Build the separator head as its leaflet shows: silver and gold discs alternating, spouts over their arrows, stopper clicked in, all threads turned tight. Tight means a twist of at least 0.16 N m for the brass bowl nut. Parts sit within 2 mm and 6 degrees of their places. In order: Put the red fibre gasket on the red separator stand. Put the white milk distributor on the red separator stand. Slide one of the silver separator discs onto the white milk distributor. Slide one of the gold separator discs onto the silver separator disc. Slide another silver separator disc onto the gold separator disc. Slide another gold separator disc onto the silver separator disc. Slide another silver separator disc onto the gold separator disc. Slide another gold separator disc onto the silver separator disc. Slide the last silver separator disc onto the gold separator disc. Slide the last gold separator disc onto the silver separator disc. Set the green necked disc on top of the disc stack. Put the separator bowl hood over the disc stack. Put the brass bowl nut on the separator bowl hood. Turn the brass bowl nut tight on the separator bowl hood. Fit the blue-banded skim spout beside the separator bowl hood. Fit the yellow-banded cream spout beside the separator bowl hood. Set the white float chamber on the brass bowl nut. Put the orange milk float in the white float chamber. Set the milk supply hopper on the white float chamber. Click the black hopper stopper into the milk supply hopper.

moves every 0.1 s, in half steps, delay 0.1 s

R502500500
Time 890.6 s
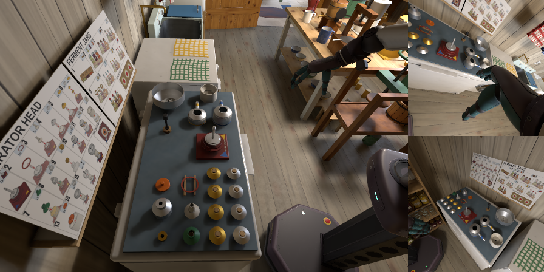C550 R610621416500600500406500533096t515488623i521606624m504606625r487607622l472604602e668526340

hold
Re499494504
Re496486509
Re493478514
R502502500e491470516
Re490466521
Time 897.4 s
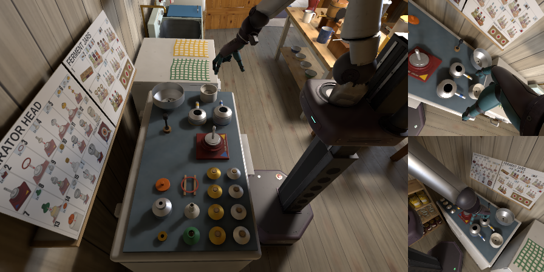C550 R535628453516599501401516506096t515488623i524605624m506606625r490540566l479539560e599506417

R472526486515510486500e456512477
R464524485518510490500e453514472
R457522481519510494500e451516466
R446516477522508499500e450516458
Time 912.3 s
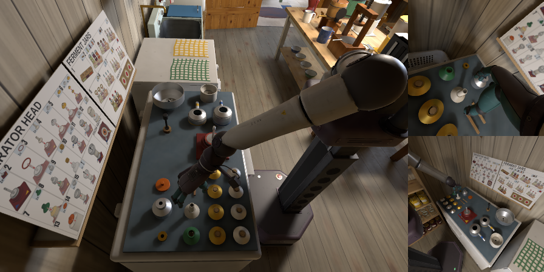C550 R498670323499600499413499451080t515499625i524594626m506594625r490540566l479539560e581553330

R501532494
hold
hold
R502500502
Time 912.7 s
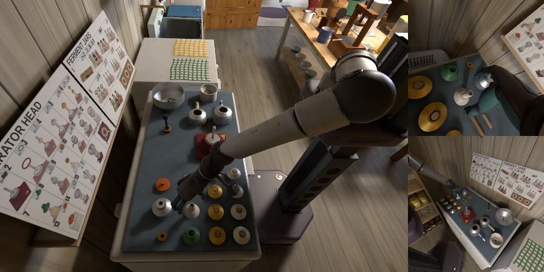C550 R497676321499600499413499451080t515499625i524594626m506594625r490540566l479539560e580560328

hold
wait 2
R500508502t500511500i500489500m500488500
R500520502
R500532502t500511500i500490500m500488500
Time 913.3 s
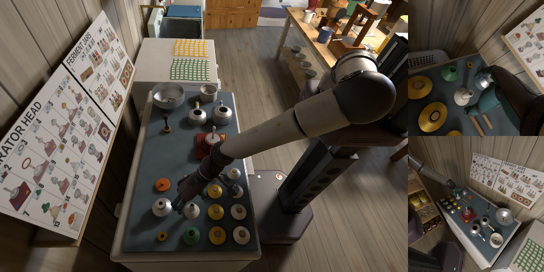C550 R497676321499600499413498451075t515501625i524592626m506592625r490540566l479539560e580561328

R502536502t500510500i500489500m500488500
R502532502t500510500i500488500m500489500
R502524502t500509500i500494500m500495500
Rt500499500i500498500m500499500
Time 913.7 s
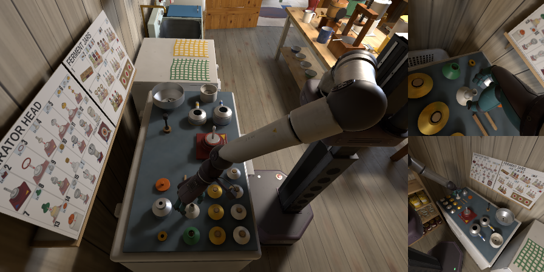C550 R497682321499600499413499450044t515516625i524576626m506575625r490540566l479539560e578565327

R501506504t500509498i499493498m500494498r500500499l500501499
Rt500503500i500497500m500498500r500501500l500501500
Rt500511498i499494499m500496499r500500499l500500499
R502498502t500499501i500502501m500501501r500500501l501500500
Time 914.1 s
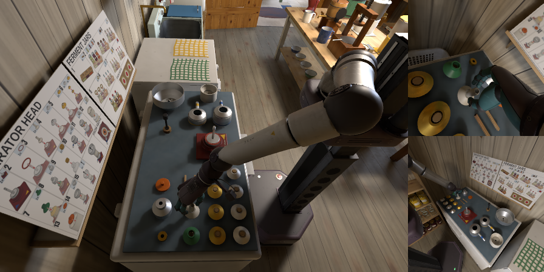C550 R497684321499600499413498451031t515523624i523569625m506570624r490540565l478539559e578567327

Ri500502500
Rm500502501
hold
Rt500506500i500495500m500495500
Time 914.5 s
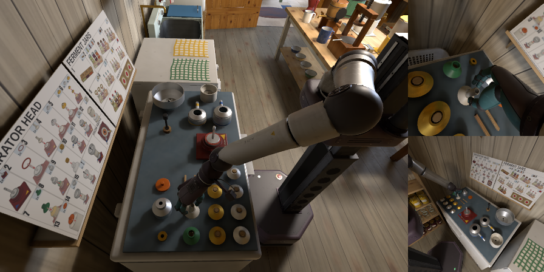C550 R497684321499600499413498451033t515523625i523571625m506571625r490540566l479539559e578567327

Rt500507500i500495500
Rt500507500i500495500m500495500
Rt500506500i500495500m500495500
Rt500500499i500495500m500495500
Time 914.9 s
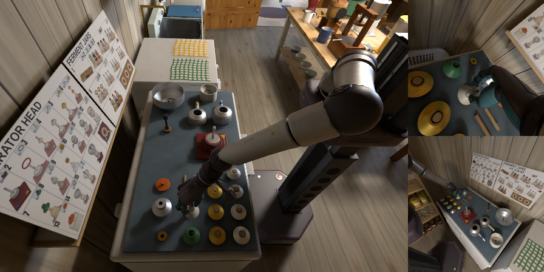C550 R497684321499600499413498451021t515529625i523566625m506566625r490540566l479539559e578567327

Ri500495500m500495500
Ri500495500m500495500
Rt500499500i500495500m500495500
Rt500499501i500495500m500494500
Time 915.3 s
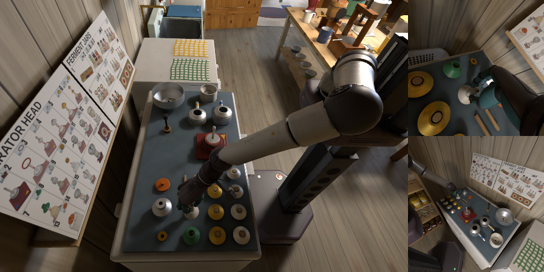C550 R497684321499600499413498451016t515529624i524560626m506559626r490540566l479539559e578567327

Ri500494500m500499500
Rt500506499i500498499m500498499r500500499
Rt501512496i499497498m500497497r500500497l500500498
Rt501512497i499498498m500496498
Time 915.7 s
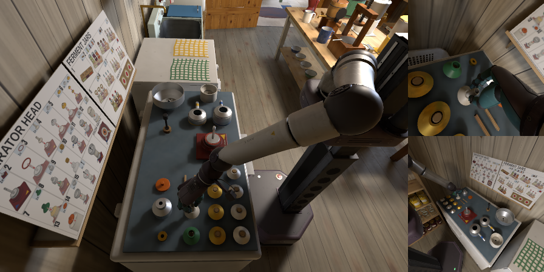C550 R497684321499600499413498451013t515528625i524556626m506557626r490540566l479539559e578567327

Rr500500497l500500497
R502492502i499494498m499494498r500500497
R502484502r500500497l501501498e506492499
R503468503r500500497l501501498e507478503
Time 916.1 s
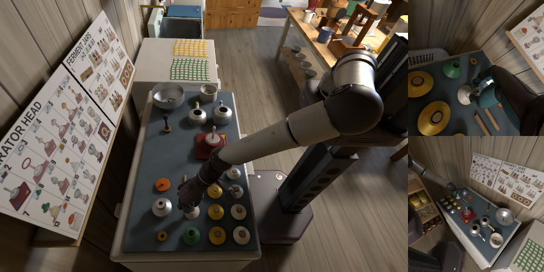C550 R497683321499600499413498451011t515530624i524557625m506557625r490540562l479539556e578567327

R503452505e506462509
R505430511t501510497i499496499r500500497l500500498e510440516
R507406523e512418526
R511392543r500501498l500500498e521406530
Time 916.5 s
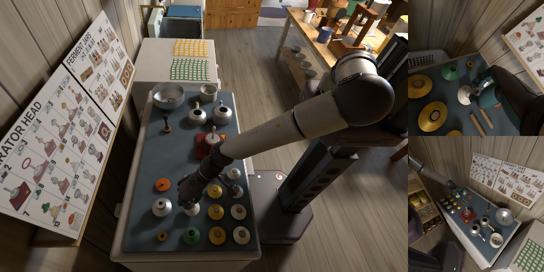C550 R498675322498600499413498451011t515530624i524557625m506557625r490540559l479540553e580561328

R518388564
R525398585i499494498r499501499l500501499
R531410602t501512497m500494497r499501499l500501499
R534426615t501513496i498493497m500493497e510430545
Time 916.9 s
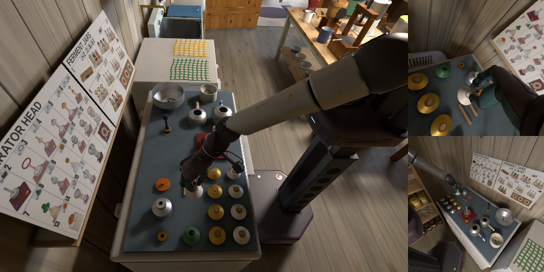C550 R500658332498600499413498451011t515530624i524556625m506557625r490541557l479541552e583546333

R537440623t501514496r500501499l500501499e505444542
R537454629r500501499e497456540
R537464631e487466542
R538474633r500501499e479474544
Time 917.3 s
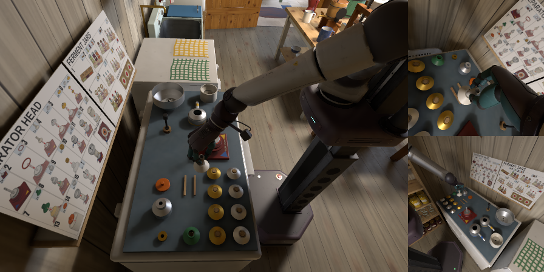C550 R506648352498600499413498451011t515531624i523556625m506557625r490542556l478542551e584535340

R540480635t500512497i499495499m500494498e471480545
R540486636t500510498i499496499m500495498e463488547
R540490636e455494549
R537496631i499495498e450500550
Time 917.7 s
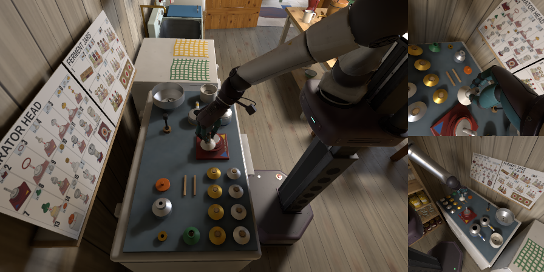C550 R512645374498600499413498451011t515530624i523557626m506557626r490543556l478542551e580531348

R535498621e450504550
R529502602e454508543
R523504577
R517506548
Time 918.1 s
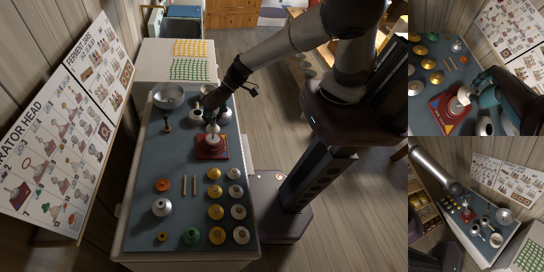C550 R517645393498600499413498451011t515530624i524556625m506557626r490543556l478542551e572532356

R510504525
hold
hold
hold
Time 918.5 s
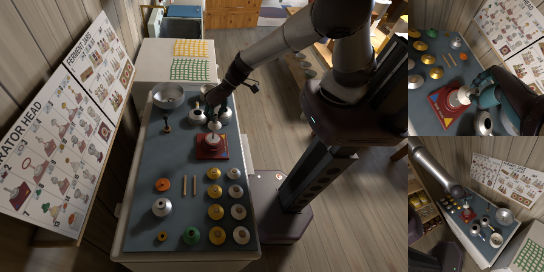C550 R519646397499600499413498451011t515530624i524556625m506557626r490543556l478542551e569533359

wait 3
R503500503503500503500
R503504503
R505510503505500505500
R505514503
R502518502503500503500
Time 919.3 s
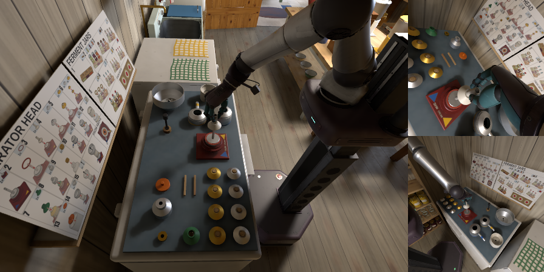C550 R519646398497600501413498451011t515530624i524556625m506557626r490543556l478542551e569534358

R502524502
R502536502
R503546503
R503556503e464550496
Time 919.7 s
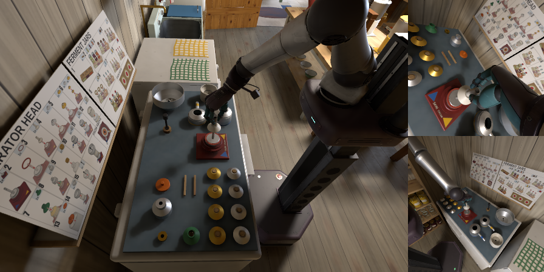C550 R519651398496600502413497451011t515530624i524556625m506557626r490543556l478542551e566537358

R503560503e462556494
R502562502
R500558502
R502548502
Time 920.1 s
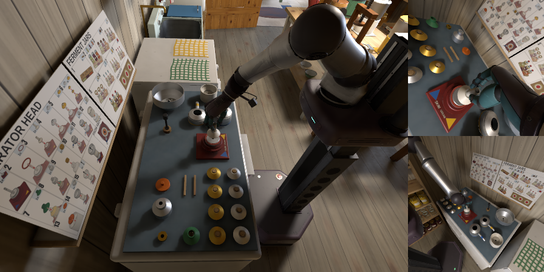C550 R519660398496600502413497450011t515530624i524556625m506557626r490543556l478542551e560545357

R503534503
R502520502
hold
hold
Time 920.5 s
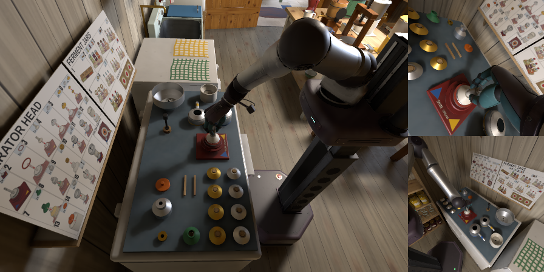C550 R519667398496600502413497451011t515530624i524556625m506557626r490543556l478542551e557551358

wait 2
R503498503t500505499i500498500m500497499
R503496503t500499500i500499500m500499500
Rt500498500i500502500m500502500
R502494502t500496500i500504500m500504500
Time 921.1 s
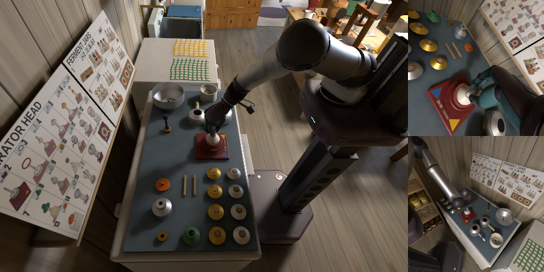C550 R519667398496600502413497451013t515529625i524557626m506557626r490543556l478542551e557551358

Rt500491499i501513499m500514499r500499502l500499501
R502492502t500480499i500525499m500523499r500498506l501497503
R500482502t500479500i499525500m500524500r500499504l500499504
R502468502t500486500i499517500m500517500r500499503l500499503
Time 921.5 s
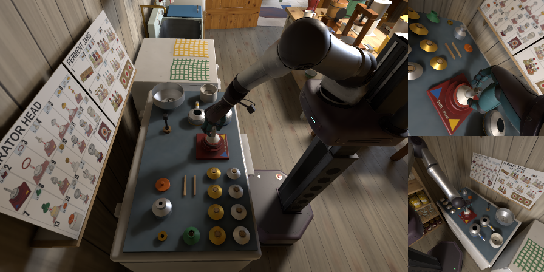C550 R519666398496600502413497451046t515515624i524576625m506576625r490541559l478540553e557550358

R504448499r500499505l500499506e529458494
R508436492
R519438473i500501500r500500504
R531452454l501500501
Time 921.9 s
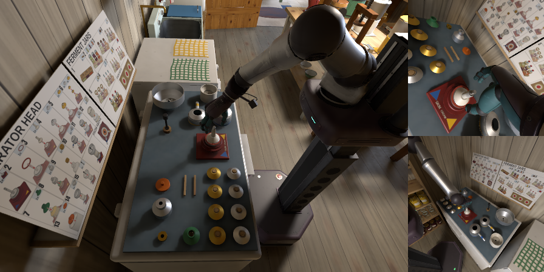C550 R519658397495600502413497451067t515505624i524587625m506588626r490540565l478539559e561544357

R548472428500500498500r500500501
R558490409e572468447
R565506397498500498500e572482439
R567522397498500498500e568498436
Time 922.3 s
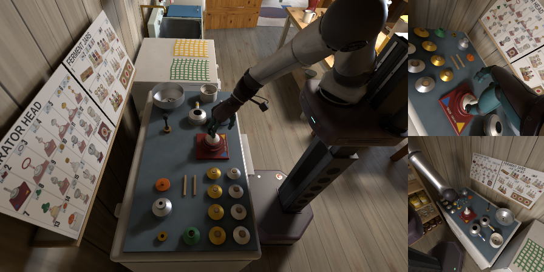C550 R527654385496600502413497451067t515505624i524588625m506588625r490540566l479539559e572536351

R564544402e555522433
R560564411498500498500e537546428
R550586428e515576427
R539600444497500497500e497598431
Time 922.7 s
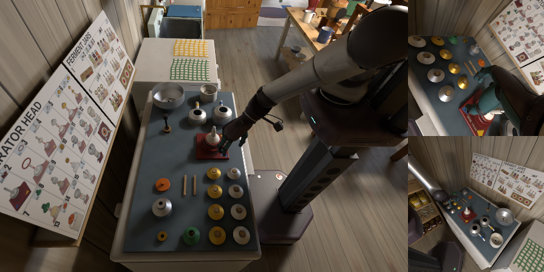C550 R537662368497600500413498451067t515505624i524588625m506588625r490540566l479539559e581538340

R527604465
R516598480
R510578492
R506556499
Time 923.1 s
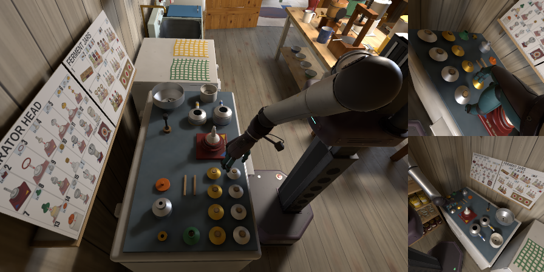C550 R541678362498600500413498451067t515505624i524588625m506588625r490540566l479539559e580554331

R504532501
hold
hold
hold
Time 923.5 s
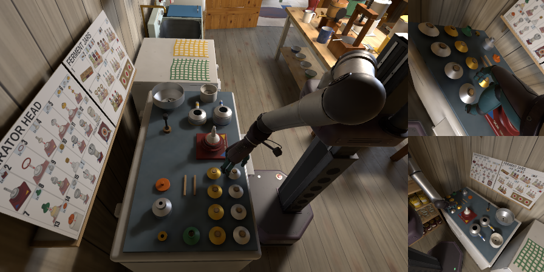C550 R541684361498600499413498451067t515505624i524588625m506588625r490540566l479539559e577562329

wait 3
R500508500
R502518500
R502528500e498534490
R502532502
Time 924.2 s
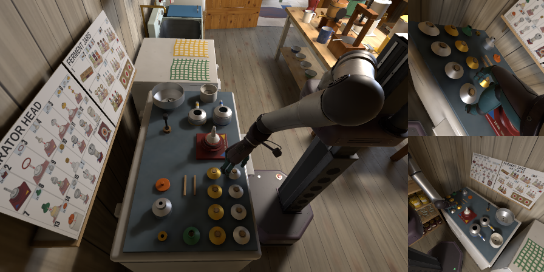C550 R541685361498600499413498451067t515505624i524588625m506588625r490540566l479539559e577564329

R502530502
R502522502
R500512502
hold
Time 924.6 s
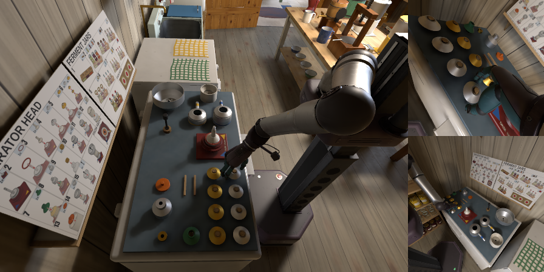C550 R541690361498600499413498451067t515505624i524588625m506588625r490540566l479539559e576569328

R502502502
hold
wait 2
Rt500506500i500495500m500495500
hold
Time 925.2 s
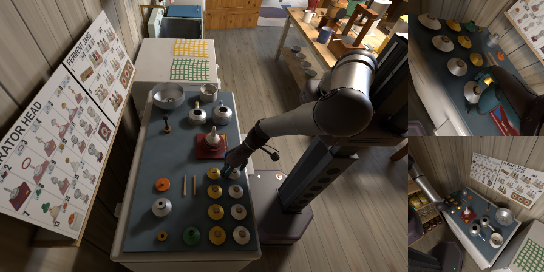C550 R541691361498600499413498451067t515505624i524588625m506588625r490540566l479539559e576570327

Rt500506500i500495500m500495500
Rt500501500i500499500m500499500
Rt500502500i500499500m500499500r500500499
Rl500500499
Ri500499500
Rr500500499
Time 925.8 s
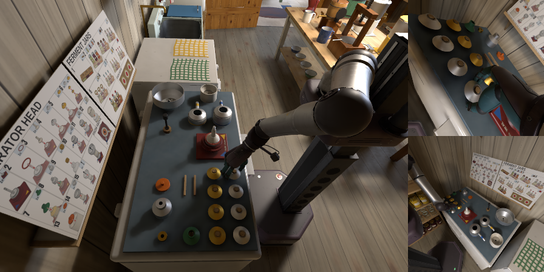C550 R541691361498600499413498451055t515512624i524582625m506583626r490540565l479539559e576570327

Rt500502500m500499499
Ri500499500
Rm500499500l500501499
hold
R500496502
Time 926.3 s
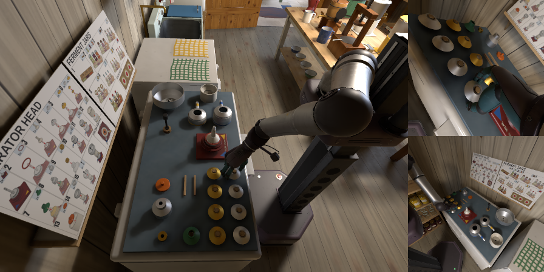C550 R541691361498600499413498451055t515512624i524582625m506582625r490540564l479539558e576570327

R500490502
R502480502
R502464502
R503446503
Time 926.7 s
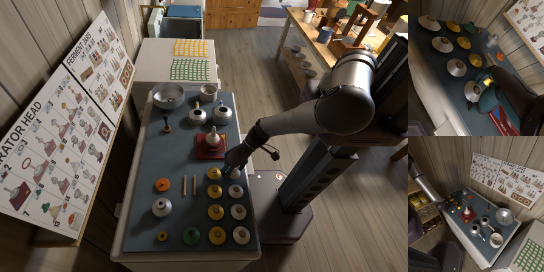C550 R541689361498600499413498451055t515512624i524582625m506582625r490540564l479540558e576569328

R499422506e523420513
R496402511e528398525
R489388523e528384541
R480384539e519378557
